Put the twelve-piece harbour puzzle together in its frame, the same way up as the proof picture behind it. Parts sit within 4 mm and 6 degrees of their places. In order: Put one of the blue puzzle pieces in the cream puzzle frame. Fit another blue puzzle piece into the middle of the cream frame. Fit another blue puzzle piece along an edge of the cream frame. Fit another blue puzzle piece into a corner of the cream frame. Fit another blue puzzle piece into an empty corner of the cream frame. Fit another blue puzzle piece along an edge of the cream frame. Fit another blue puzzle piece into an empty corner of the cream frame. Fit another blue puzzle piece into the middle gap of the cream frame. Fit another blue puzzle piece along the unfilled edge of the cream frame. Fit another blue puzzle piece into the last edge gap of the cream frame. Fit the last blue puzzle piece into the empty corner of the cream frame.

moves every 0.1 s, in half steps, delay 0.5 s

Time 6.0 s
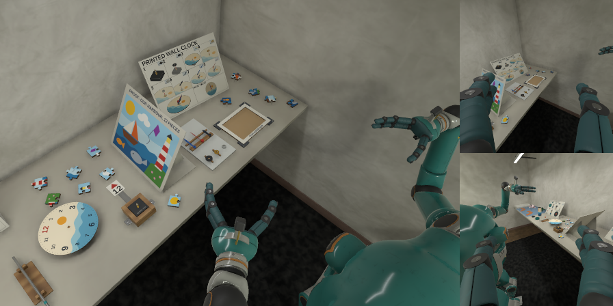C553 R634662387408511462462502592126t500425646i512574647m488574647e694722377 L515646326514519597598508484126t500575645i512426647m488426647e486690224

B523522490
B526525488
B529528487
B532530486
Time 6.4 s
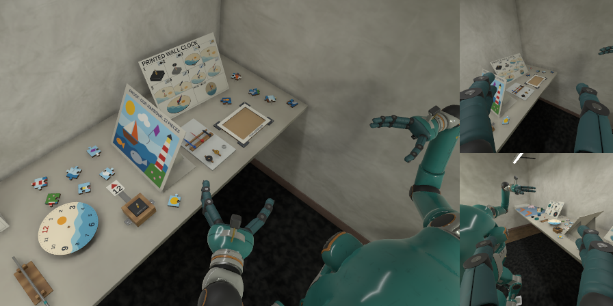C553 R631662388408511463463502593126t500425646i512574647m488574647e689722378 L511645328515519597598508483126t500575645i512426647m488426647e479690228

B535532485
B537534484
B538535483
B539536482
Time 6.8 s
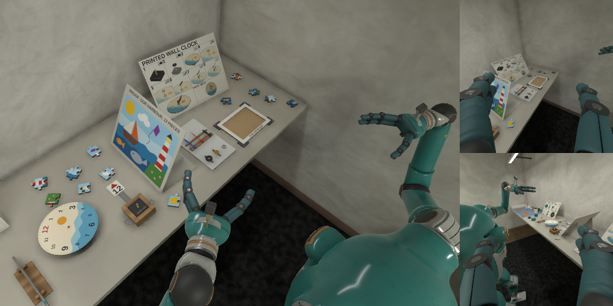C553 R620662391407511466466502594126t500425646i512574647m488574647e678722379 L499646335519519596598508480126t500575645i512426647m488426647e462690237

B540537482
B540538482
B540538482
B540537483
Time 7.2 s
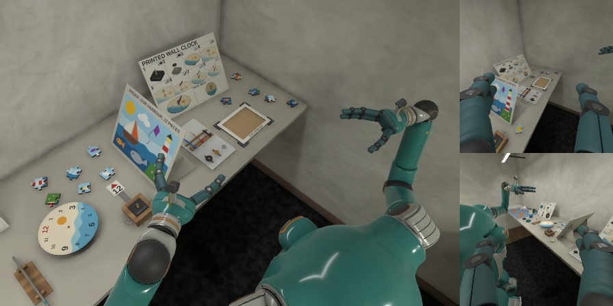C553 R605662397405511470470502595126t500425646i512574647m488574647e662722382 L481646347523519595597508475126t500575645i512426647m488426647e439690250

B539536483
B537535483
B535533484
B533531485
